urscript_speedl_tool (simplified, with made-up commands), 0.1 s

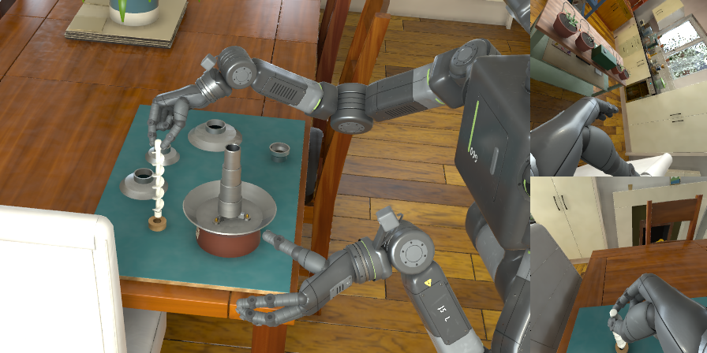R -158 962 1551, -27 75 -60, -91 0 41, 2, tips 15 33 124, 16 56 126, 6 44 65, -10 41 57, -21 40 52. L 42 828 991, -95 1 31, 28 -41 87, 96, tips 15 12 123, 21 -106 124, 4 -106 125, -13 -107 122, -28 -104 102. Base. Camera 1958, 4 55 83, 100 -6 0

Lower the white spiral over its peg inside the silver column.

right: speedl(in_tool([0.054, -0.039, -0.184, 0.00, 0.00, 0.00]), a=5)
right: rq_move(255)
right: set_thumb([0.000, 0.000, 0.000])
right: set_index([0.000, 0.000, 0.000])
right: set_middle([0.000, 0.000, 0.000])
right: set_ring([0.000, 0.000, 0.000])
right: set_little([0.000, 0.000, 0.000])
left: speedl(in_tool([0.000, 0.000, 0.000, 0.00, 0.00, 0.00]), a=5)
left: rq_move(0)
left: set_thumb([0.000, 0.000, 0.000])
left: set_index([0.000, 0.000, 0.000])
left: set_middle([0.000, 0.000, 0.000])
left: set_ring([0.000, 0.000, 0.000])
left: set_little([0.000, 0.000, 0.000])
set_base([0.000, 0.000, 0.00])
